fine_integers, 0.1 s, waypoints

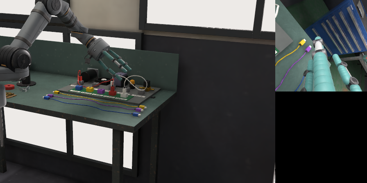R 569 -408 176, 5 -80 -59, 13 -58 80, 60. Base. Camera -859 -1101 555, 88 38 -29, 41 -91 3
56855,-40832,17603,21973,1769,-171,6043,0,0,0

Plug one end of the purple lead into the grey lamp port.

56529,-41524,17058,21789,2730,-619,6162,-69,0,-1
